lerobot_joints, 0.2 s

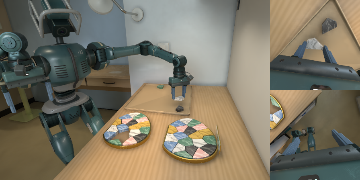R joints 114 66 -90 124 -69 102 -119, 340 -257 229, 0 0 -100, 0 -100 0, 110. L joints 99 59 -112 74 98 -78 -17, 514 437 58, 0 0 -100, -51 -86 0, 57. Torso joints 331. Base. Camera 980 -355 444, -68 64 -35, 70 71 -7
{"right_j1.pos": 114.2, "right_j2.pos": 65.6, "right_j3.pos": -90.0, "right_j4.pos": 124.4, "right_j5.pos": -68.9, "right_j6.pos": 102.3, "right_j7.pos": -118.9, "right_grip.pos": 100, "left_j1.pos": 98.9, "left_j2.pos": 59.0, "left_j3.pos": -111.5, "left_j4.pos": 74.3, "left_j5.pos": 98.2, "left_j6.pos": -78.3, "left_j7.pos": -16.8, "left_grip.pos": 51, "t1.pos": 330.5, "forward.pos": 0.0, "left.pos": 0.0, "turn_left.pos": 0.0}

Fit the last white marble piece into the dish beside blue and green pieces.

{"right_j1.pos": 114.4, "right_j2.pos": 65.6, "right_j3.pos": -89.9, "right_j4.pos": 124.3, "right_j5.pos": -68.7, "right_j6.pos": 102.5, "right_j7.pos": -118.9, "right_grip.pos": 100, "left_j1.pos": 102.2, "left_j2.pos": 57.2, "left_j3.pos": -113.4, "left_j4.pos": 80.4, "left_j5.pos": 98.8, "left_j6.pos": -78.6, "left_j7.pos": -6.9, "left_grip.pos": 48, "t1.pos": 329.1, "forward.pos": 0.0, "left.pos": 0.0, "turn_left.pos": 0.0}
